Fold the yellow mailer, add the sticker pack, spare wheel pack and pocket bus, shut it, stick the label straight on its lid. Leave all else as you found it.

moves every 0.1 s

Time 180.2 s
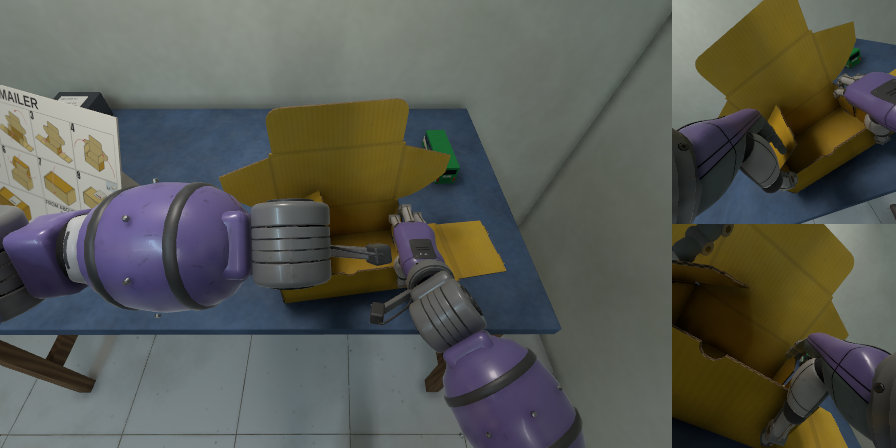C552 R528626335499590544497456590096t513487622i521609622m504618619r488608621e566602226 L490605317501600500512500401019t515477624i515430625m506456574r490460566e417562289 E500552

hold
hold
Lt500501500i500499500m500500501
Lt500508502i501490502m499499512r500501505
Lt500521502i501481502m498491532r499498526
Lt500528500i502473500m498462546r498472551
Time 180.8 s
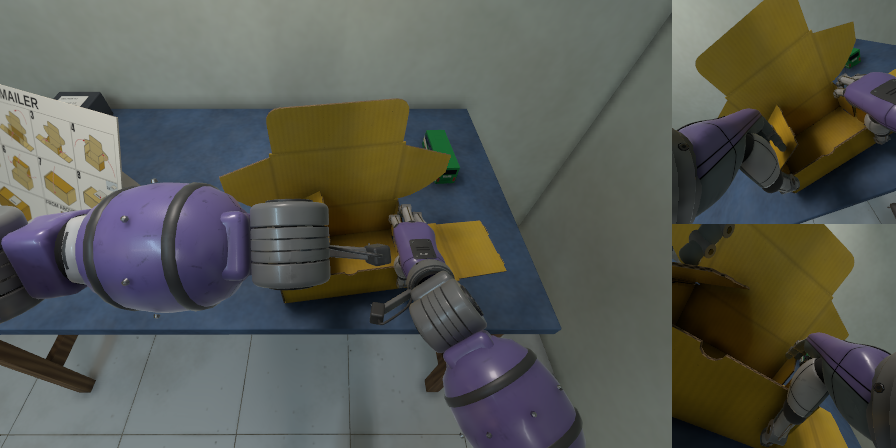C552 R528626335499590544497456590096t513487622i521609622m504618619r488608621e566602227 L490605317501600500512500401034t515486626i516420628m506456590r490462576e417562289 E500552

Lt500526497i503478498m498441535r498444548
Li503484496m500450515r499445525
Li503491497m501477501r500467504
Li503494498m500492499r500484498
Li504496499r500490498
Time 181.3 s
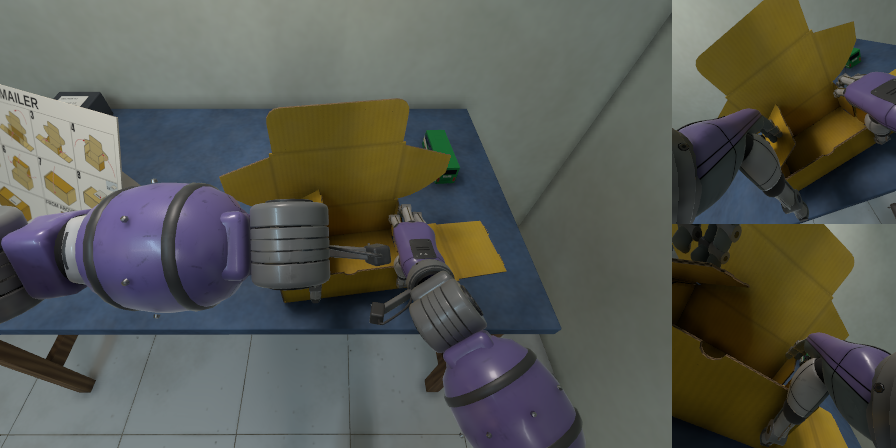C552 R528626335499590544497456590096t514487622i521609622m504618619r488608621e566602227 L490605317501600500512500401096t515512623i519394624m504396625r488399623e417562289 E500552

Li504498500
Lm500499500
hold
L499503501500505500500t500491501i500507502m500506500r500506500
L496508501500513500500i499512502m500506500
